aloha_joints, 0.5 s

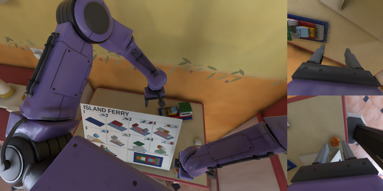R joints 111 4 35 132 -101 -43 32, 252 -82 49, 0 0 -100, -96 -28 0, 44. L joints 125 9 20 103 -34 -37 88, 477 161 112, 0 0 -100, -56 83 0, 65. Torso joints 834. Base. Camera 114 33 739, 51 26 -82, 46 -89 0
[2.185, 0.156, 0.353, 1.802, -0.590, -0.654, 1.528, 0.69, 1.942, 0.076, 0.609, 2.301, -1.767, -0.745, 0.567, 0.46, 0.834, 0.000, 0.000, 0.000]

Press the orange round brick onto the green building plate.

[2.186, 0.155, 0.352, 1.803, -0.591, -0.652, 1.529, 0.69, 1.846, 0.048, 0.573, 2.236, -1.866, -0.759, 0.633, 0.46, 0.834, 0.000, 0.000, 0.000]
